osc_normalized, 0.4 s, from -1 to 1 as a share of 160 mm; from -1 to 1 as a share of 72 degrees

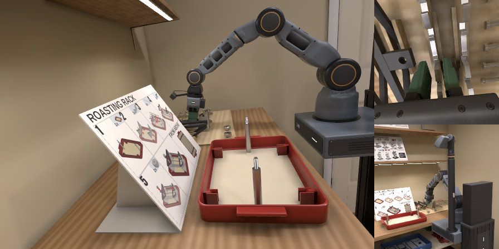R 626 -52 73, 21 1 -98, 1 -100 0, 22. Base. Camera 486 909 332, 17 -95 -28, -98 -13 -14

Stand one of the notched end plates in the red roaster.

[0.002, -0.003, -0.119, 0.000, 0.000, 0.000, 0.53, 0.000, 0.000, 0.000]
